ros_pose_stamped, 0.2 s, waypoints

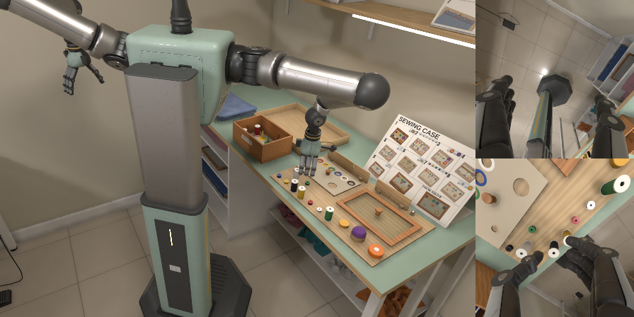R 189 -439 137, 1 1 -100, -100 -5 -1, 37, tips 0 -28 145, 23 26 147, 0 26 147, -23 26 147. L 197 526 370, 1 0 -100, 90 -43 1, 126, tips 0 76 145, 23 -74 147, 0 -74 147, -23 -74 147. Base. Camera -934 -437 917, 80 20 -56, 26 -97 2
right_pose: {position: {x: 0.1888, y: -0.4393, z: 0.1369}, orientation: {x: -0.724, y: 0.690, z: -0.002, w: 0.005}}
right_gripper: {position: 0.0367}
right_thumb: {thumb_x: 0.0000, thumb_y: -0.0280, thumb_z: 0.1449}
right_index: {index_x: 0.0230, index_y: 0.0262, index_z: 0.1467}
right_middle: {middle_x: 0.0000, middle_y: 0.0264, middle_z: 0.1468}
right_ring: {ring_x: -0.0230, ring_y: 0.0262, ring_z: 0.1467}
left_pose: {position: {x: 0.1974, y: 0.5259, z: 0.3701}, orientation: {x: 0.846, y: 0.533, z: 0.002, w: 0.003}}
left_gripper: {position: 0.1261}
left_thumb: {thumb_x: 0.0000, thumb_y: 0.0757, thumb_z: 0.1449}
left_index: {index_x: 0.0230, index_y: -0.0741, index_z: 0.1465}
left_middle: {middle_x: 0.0000, middle_y: -0.0741, middle_z: 0.1465}
left_ring: {ring_x: -0.0230, ring_y: -0.0741, ring_z: 0.1465}
base: {forward: 0.0000, left: 0.0000, turn_left: 0.000}

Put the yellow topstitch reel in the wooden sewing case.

right_pose: {position: {x: 0.1581, y: -0.4341, z: 0.1156}, orientation: {x: -0.716, y: 0.698, z: 0.001, w: 0.004}}
right_gripper: {position: 0.0366}
right_thumb: {thumb_x: 0.0000, thumb_y: -0.0276, thumb_z: 0.1445}
right_index: {index_x: 0.0230, index_y: 0.0264, index_z: 0.1470}
right_middle: {middle_x: 0.0000, middle_y: 0.0265, middle_z: 0.1468}
right_ring: {ring_x: -0.0230, ring_y: 0.0264, ring_z: 0.1470}
left_pose: {position: {x: 0.1970, y: 0.5260, z: 0.3700}, orientation: {x: 0.846, y: 0.533, z: 0.001, w: 0.003}}
base: {forward: -0.0001, left: 0.0000, turn_left: 0.001}
